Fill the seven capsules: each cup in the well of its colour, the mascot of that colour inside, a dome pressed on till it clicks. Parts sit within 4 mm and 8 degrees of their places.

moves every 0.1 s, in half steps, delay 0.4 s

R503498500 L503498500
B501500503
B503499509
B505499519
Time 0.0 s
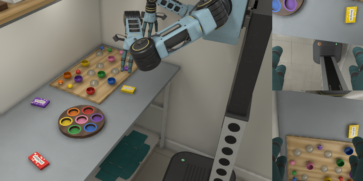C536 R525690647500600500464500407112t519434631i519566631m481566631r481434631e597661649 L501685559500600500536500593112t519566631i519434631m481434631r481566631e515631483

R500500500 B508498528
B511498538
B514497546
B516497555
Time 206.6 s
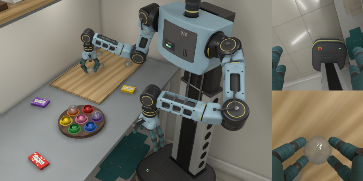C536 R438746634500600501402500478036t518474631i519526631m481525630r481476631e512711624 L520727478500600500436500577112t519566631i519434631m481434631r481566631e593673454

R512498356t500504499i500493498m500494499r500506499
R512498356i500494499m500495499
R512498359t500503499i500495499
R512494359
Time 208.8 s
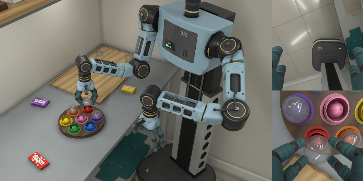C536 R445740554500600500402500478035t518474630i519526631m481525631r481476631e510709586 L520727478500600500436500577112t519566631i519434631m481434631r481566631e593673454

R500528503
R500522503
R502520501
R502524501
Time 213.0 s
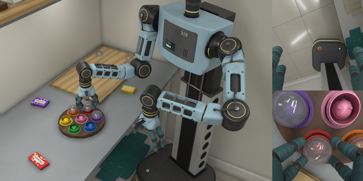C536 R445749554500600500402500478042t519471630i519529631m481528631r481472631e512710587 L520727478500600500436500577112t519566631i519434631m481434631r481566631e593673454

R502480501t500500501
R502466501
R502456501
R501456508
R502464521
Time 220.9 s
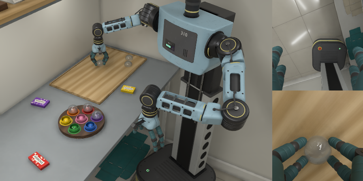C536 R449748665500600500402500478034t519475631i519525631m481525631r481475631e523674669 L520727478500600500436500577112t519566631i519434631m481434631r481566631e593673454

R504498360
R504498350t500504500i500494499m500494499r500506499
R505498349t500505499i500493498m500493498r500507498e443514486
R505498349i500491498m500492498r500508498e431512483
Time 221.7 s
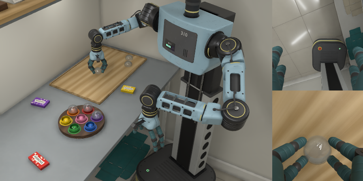C536 R450746631500600501402500478034t519475631i519525631m481525631r481475630e514677667 L520727478500600500436500577112t519566631i519434631m481434631r481566631e593673454

R502484349
R504476350
R502470349
R503470347
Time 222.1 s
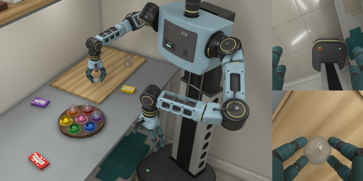C536 R450746607500600501402500478034t519475630i519525631m481524631r481475630e500680661 L520727478500600500436500577112t519566631i519434631m481434631r481566631e593673454

R502474346
R503482345
R503488345
R503492345
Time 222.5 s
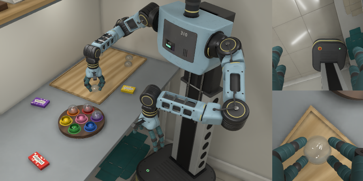C536 R451743587500600501402500479034t519475630i519525631m481524631r481475630e490684652 L520727478500600500436500577112t519566631i519434631m481434631r481566631e593673454

R504494346499500502500
R504496346
R504498353
R503498365
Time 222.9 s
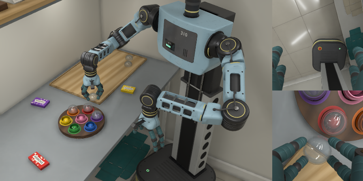C536 R451741563501600501402501479034t519475630i519525631m481524631r481475630e482694632 L520727478500600500436500577112t519566631i519434631m481434631r481566631e593673454

R504498387
R504498412
R504498444
R502498470
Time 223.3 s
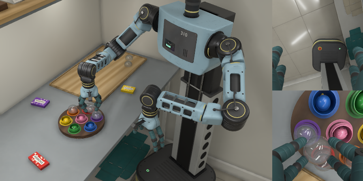C536 R451740536501600501402501479034t519475630i519525631m481524631r481475630e479697604 L520727478500600500436500577112t519566631i519434631m481434631r481566631e593673454

Rt499504499i500493498m500494498r500505499
Rt499503500i500495499m500495499r500504500
hold
Rt500503500
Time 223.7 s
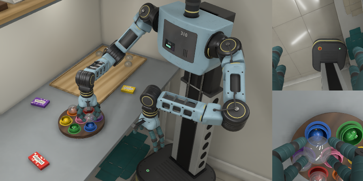C536 R452740523500600501402500479034t519475630i519525631m481524631r481475630e479695593 L520727478500600500436500577112t519566631i519434631m481434631r481566631e593673454

hold
hold
hold
R500500503
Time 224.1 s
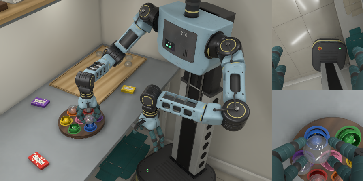C536 R452740522500600500402500479034t519474631i519525631m481524631r481475631e479695593 L520727478500600500436500577112t519566631i519434631m481434631r481566631e593673454

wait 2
R502514504t500507498i500490497m500491497r500510497
R502530504t500510497i500486496m500487496r500514496
R502538504m500486496
R503536502i500486496
R503528502
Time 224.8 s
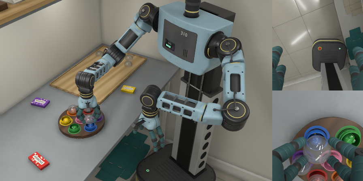C536 R451740522500600500402500479034t519474631i519525631m481524631r481475631e479695593 L520727478500600500436500577112t519566631i519434631m481434631r481566631e593673454

R503522502
R502520501
R502522501
R502524501
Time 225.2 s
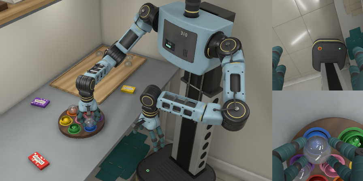C536 R452746522500600500402500479033t519475631i519524630m481524630r481476631e480696593 L520727478500600500436500577112t519566631i519434631m481434631r481566631e593673454

R500526503i500484495m500485495r500515496
R500526503t499511497i500482494m500483494r500517495
R500522503t499513497i500480493m500480493r500519494
R500510503t499514496i500479493r500521493
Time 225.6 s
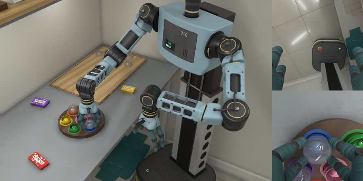C536 R452749522500600500402500479033t519475630i519524630m481524630r481476631e481697593 L521727478500600500436500577112t519566631i519434631m481434631r481566631e593673454

R500500503i500480493
R500490503
R500482503
R500482503
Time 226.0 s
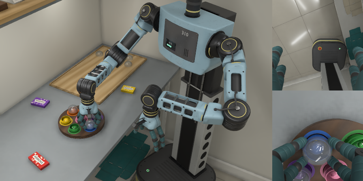C536 R452749522500600500402500479032t519476630i519524630m481524630r481476630e481697593 L521727478500600500436500577112t519566631i519434631m481434631r481566631e593673454

Rt499511497i500483495m500483495r500518494
Rt499509498i500487497m500487497r500514496
Ri500486496
Rm500486496
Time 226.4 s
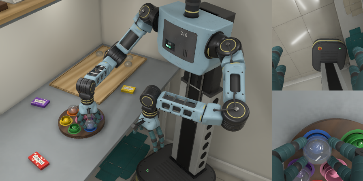C536 R452748522500600500402500479032t519476630i519524630m481524630r481476630e481697593 L520728478500600500436500577112t519566631i519434631m481434631r481566631e593673454

Rm500485496
R502500501
R502506501
R503512502
R502512501
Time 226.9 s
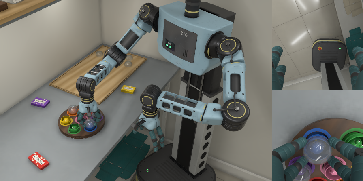C536 R452747522500600500402500479033t519475630i519525631m481525630r481476630e480697593 L520727478500600500436500577112t519566631i519434631m481434631r481566631e593673454

hold
hold
R500500503
hold
hold
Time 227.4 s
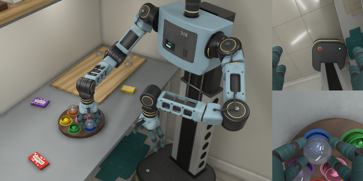C536 R452748522500600500402500479033t519475630i519525631m481525630r481476630e481697593 L520727478500600500436500577112t519566631i519434631m481434631r481566631e593673454

Rt500505499i500492498m500493498r500507498
Rt500501500i500500501m500501500r500499500
Rt500498500i500502500m500502500r500498500
Rt500496500i500504500m500504500r500496500
Rt500494500i500506499m500506500r500494500
Rt499493500i500507499m500506500r500493500
Rt499496500i500504500r500495500
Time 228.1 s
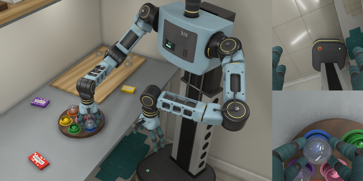C536 R452749522500600500402500479034t519475631i519525631m481525630r481475631e481697593 L520727478500600500436500577112t519566631i519434631m481434631r481566631e593673454

Rm500502501
R502492501
R502480501r500500501
R502466501
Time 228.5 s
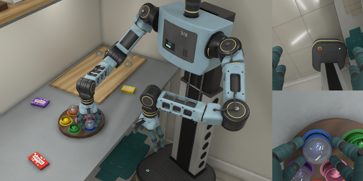C536 R452749522500600500402500479047t519468631i519532630m481531630r481469631e481697593 L520727478500600500436500577112t519566631i519434631m481434631r481566631e593673454

R502456501
R503456510
R504466522
R508478547
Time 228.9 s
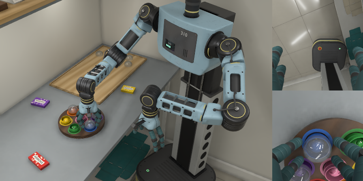C536 R452747522500600500402500479049t518467631i519533631m481532631r481467631e480697593 L520727478500600500436500577112t519566631i519434631m481434631r481566631e593673454

R511488574
R516494602
R520498627
R524498642
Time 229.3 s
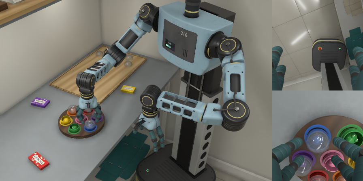C536 R452741525500600500402500479049t518467631i519533631m481532631r481467631e480697596 L520727478500600500436500577112t519566631i519434631m481434631r481566631e593673454

R527500652
R528500653
R530502654e528458653
R533508654
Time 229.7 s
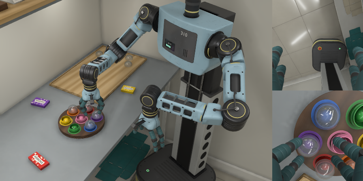C536 R454740542500600499402499479049t518467631i519533631m481532631r481467631e481699613 L520727478500600500436500577112t519566631i519434631m481434631r481566631e593673454

R535518653
R538524653
R541528650e562408626
R542524648e581414610
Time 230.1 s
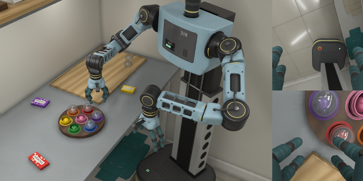C536 R458741566499600499402499479049t518467631i519533631m481532631r481467631e486694637 L520727478500600500436500577112t519566631i519434631m481434631r481566631e593673454

R543516646e605426594
R543506646e637452573
R543500649e669478549
R545498653e691498521
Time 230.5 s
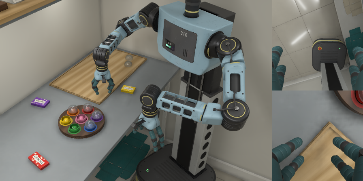C536 R464745589500600499402500479049t518467631i519533631m481532631r481467631e496681659 L520727478500600500436500577112t519566631i519434631m481434631r481566631e593673454

R549498655e698506494
R552500655e689508470
R555500653e673508451
R558502652e651512436
